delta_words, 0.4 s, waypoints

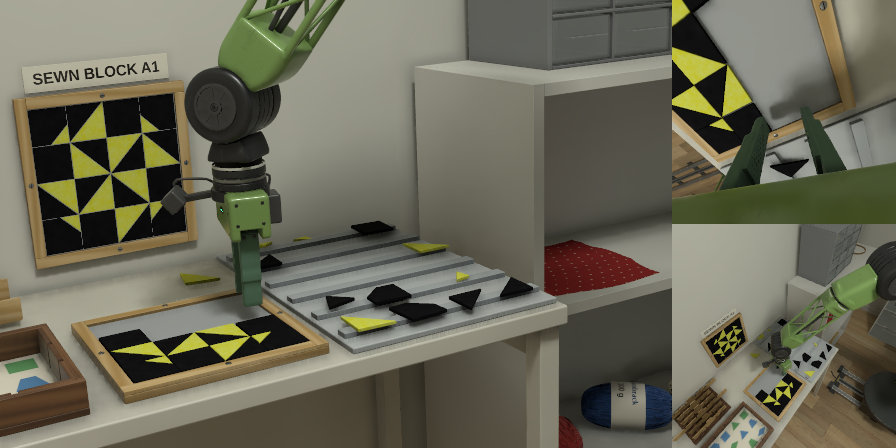R -129 410 1168, 0 100 0, -26 0 97, 42. Base. Camera 442, -1 27 96, 100 5 0

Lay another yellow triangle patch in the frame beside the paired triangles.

R left 55 away 98 cw 25 B500500500
